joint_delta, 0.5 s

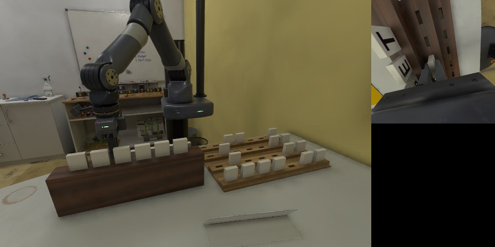R joints 30 59 65 0 56 -125, 542 -281 116, -1 0 -100, -100 -9 1, 12. Torso joints 534. Base. Camera 1018 -149 359, -93 17 -32, 19 98 -3

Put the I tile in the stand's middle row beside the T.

R500511500500488500488 B500500500
